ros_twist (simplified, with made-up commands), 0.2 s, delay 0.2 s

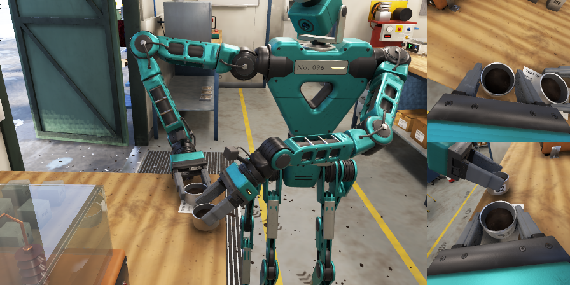R 347 -358 24, 89 29 -36, 31 -95 0, 61. L 460 -328 45, 21 -77 -61, -96 -27 0, 63. Camera 1135 -299 509, -92 -1 -40, -2 100 1

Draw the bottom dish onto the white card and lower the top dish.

right_twist: {linear: {x: 0.000, y: 0.000, z: 0.000}, angular: {x: 0.00, y: 0.00, z: 0.00}}
right_gripper: {position: 0.054}
left_twist: {linear: {x: 0.001, y: 0.000, z: -0.003}, angular: {x: 0.00, y: 0.00, z: 0.00}}
left_gripper: {position: 0.053}
